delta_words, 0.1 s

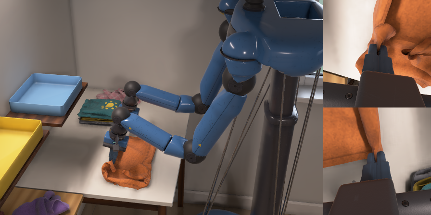R -166 1182 1779, -18 98 3, -97 -18 15, 3. L -201 1163 1525, -20 98 3, 97 20 -15, 4. Base. Camera 1232, 0 51 86, 100 0 0

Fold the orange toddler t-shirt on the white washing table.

R right 9 down 5 near 2 tipleft 3 close 2 L right 13 down 5 near 2 tipleft 3 close 3
